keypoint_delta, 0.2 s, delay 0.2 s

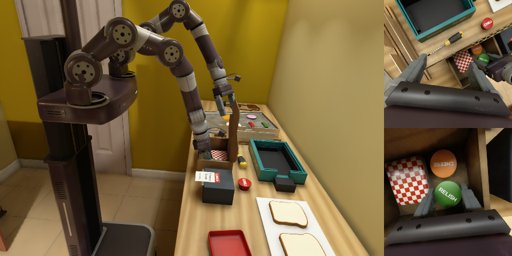R 109 562 874, 32 95 -2, -7 0 -100, 54. L 196 380 1036, 35 89 -30, -66 1 -75, 89. Base. Camera 606, 2 42 91, 100 -6 0

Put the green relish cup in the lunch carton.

R500517501502499506501499492 L501500500499501500499501500 B500500500
